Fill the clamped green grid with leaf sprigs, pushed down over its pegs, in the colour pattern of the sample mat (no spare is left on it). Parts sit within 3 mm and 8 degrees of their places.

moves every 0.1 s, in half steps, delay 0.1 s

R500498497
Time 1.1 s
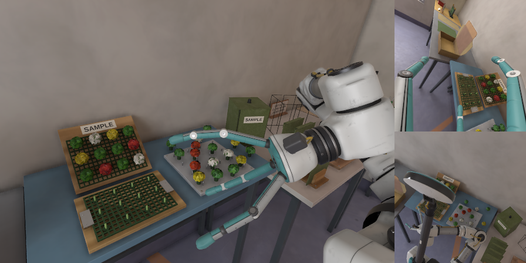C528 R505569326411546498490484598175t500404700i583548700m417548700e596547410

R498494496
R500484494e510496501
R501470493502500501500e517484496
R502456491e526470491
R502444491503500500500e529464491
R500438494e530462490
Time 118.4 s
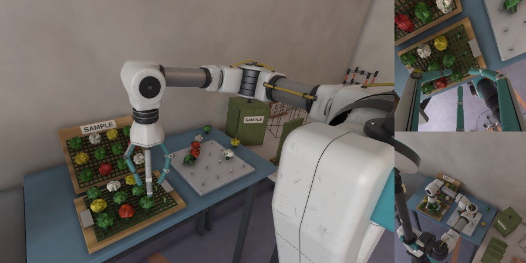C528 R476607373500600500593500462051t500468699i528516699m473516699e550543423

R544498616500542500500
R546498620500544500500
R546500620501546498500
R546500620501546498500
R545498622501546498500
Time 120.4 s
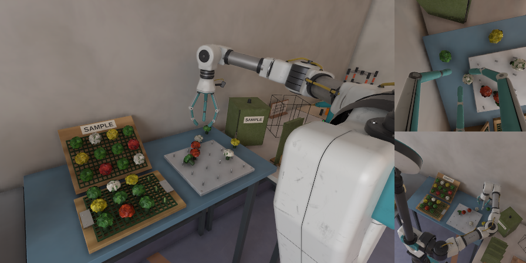C528 R517608481500600499484499401051t500468699i528516699m473516699e592541434

R527514569503528500500
R518512540503518500500
R508506518
R502502504503504500500
hold
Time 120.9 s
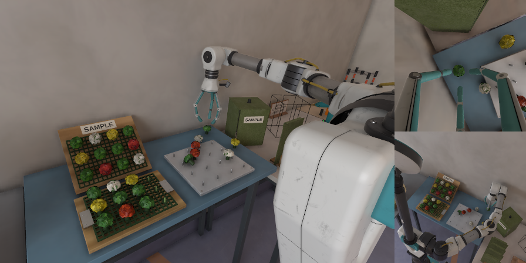C528 R520610491500600499471499404051t500468699i528516699m473516699e590542434

hold
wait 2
R500498500
R502506504
R503514505
R503526503
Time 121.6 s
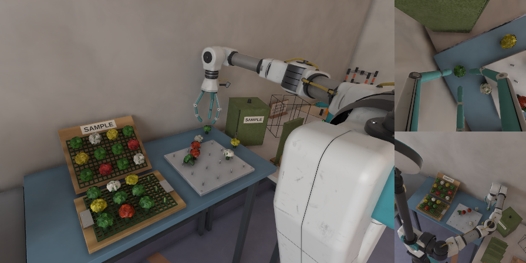C528 R521611492500600500470500405051t500468699i528516699m473516699e590542434

R502532501
R500534497500500500500
R500532497t500502500i498499500m502499500
R500524497t500504500i496498500m504498500
R500518497t500504500
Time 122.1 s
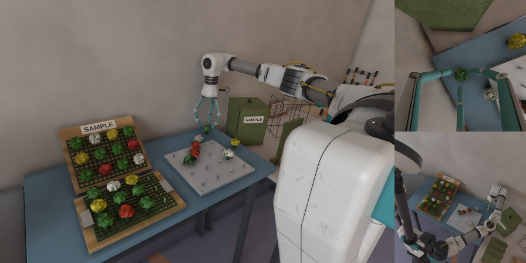C528 R521618493500600500470500404049t500469699i527516699m474515699e589546434

Rt500504500i496497500m504498500
Rt500504500i496497500m504498500
Rt500504500i496498500m504498500
Rt500504500i496498500m504498500
Rt500504500i500501500m499500500
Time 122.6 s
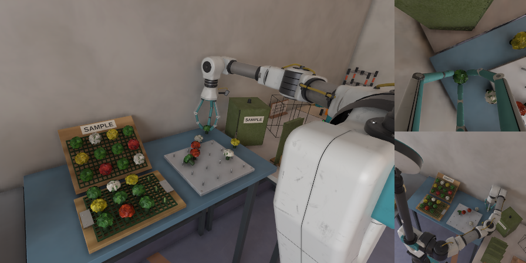C528 R521620493500600500470500404037t500475699i522512699m479512699e589546434

Rt500501499i497499499m502499499
R500486497t500504499i492495498m508495498
R500472497t500508498i487491496m514492496
R500450497t500509498
R501434496i488494496m512494496
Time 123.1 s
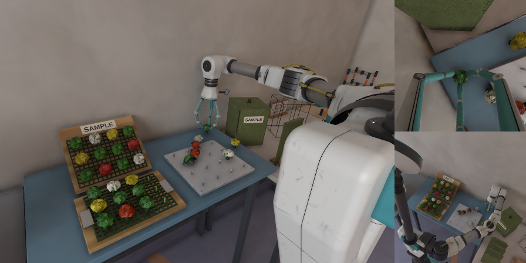C528 R521619493500600500470500404034t500477699i521511699m480511699e589545434

R499426492
R495428488500496500500
R482446466500490500500m511495497
R468464443500482500500
R455482412498474499500e503496500
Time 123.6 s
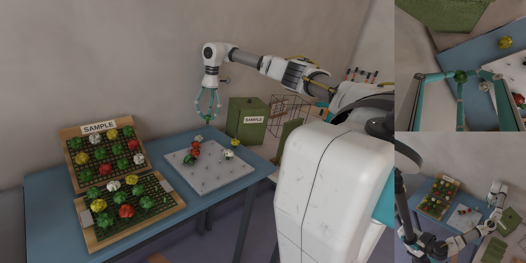C528 R519605490500600500474500404031t500478699i519511699m481511699e590539434

R444490395498470499500e501498498
R437494384500466500500
R436496379500466500500
R434498378500466500500
R434498378498466499500
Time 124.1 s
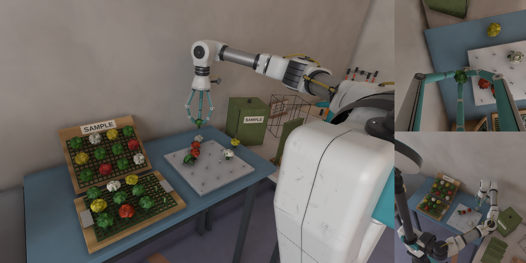C528 R507603467500600501497501400030t500479699i519511699m482511699e589539434

R434498378497466500500
R436498379497466500500i490493497
R437498378499466502500
R436498379500466500500
R436496379500466500500
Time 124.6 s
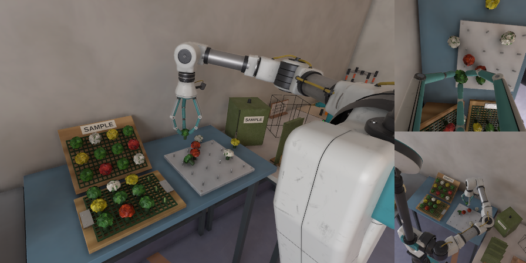C528 R492603441500600500522500403030t500479699i519511699m482511699e579540433

R436498379498466499500
R436498379497466500500
R436498379499466502500
R436498379499466502500
R437502384500468500500
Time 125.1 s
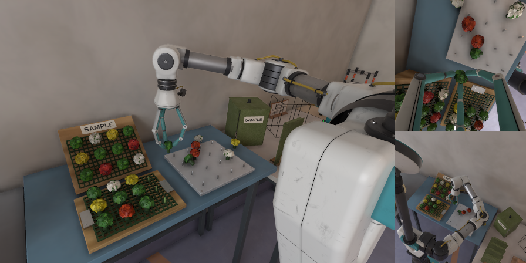C528 R479603418500600500544500410030t500479699i519510699m482511699e567540430

R447514397500470500500
R456526416500474500500
R471534445499482502500i490494497m509494497
R482534469
R493526486
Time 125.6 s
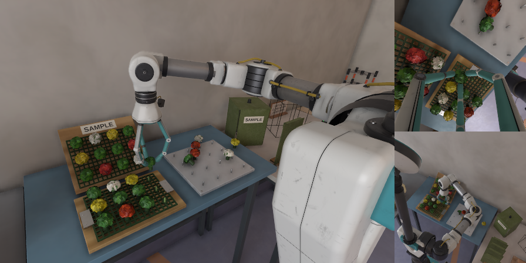C528 R468608397500600500563499422030t500479699i519510699m482510699e552543424

R498516493502498501500
hold
hold
hold
R500502500
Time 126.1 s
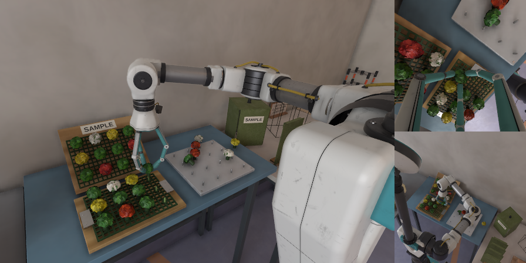C528 R467611396500600500564500423030t500479699i519510699m482510699e552544424

R500504500
R500508500
R500508500
R498510499
R500508497
